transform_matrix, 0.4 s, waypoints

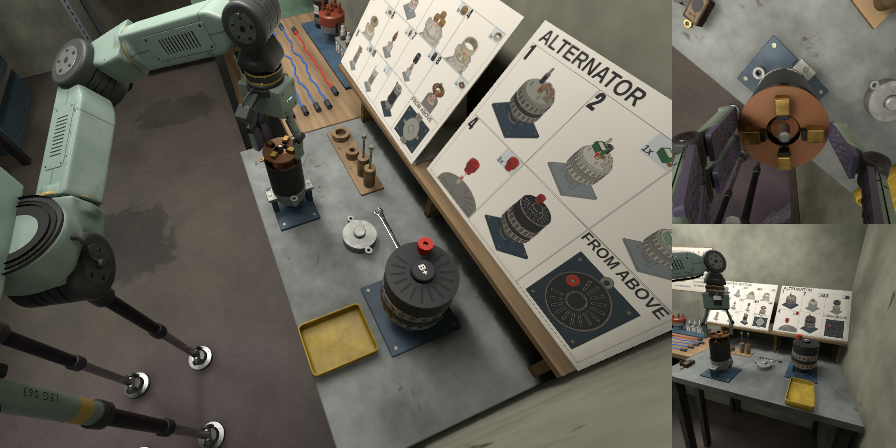R 627 147 196, -1 -1 -100, 69 -72 0, 77. Base. Camera 562 -398 679, 17 54 -82, 93 -35 -4
matrix: 0.724 0.690 -0.008 0.627 0.690 -0.724 -0.007 0.147 -0.010 -0.001 -1.000 0.196; gripper: 0.077
base: 0.000 0.000 0.000

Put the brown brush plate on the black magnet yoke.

matrix: 0.736 0.677 -0.001 0.625 0.677 -0.736 -0.001 0.146 -0.002 0.000 -1.000 0.190; gripper: 0.071
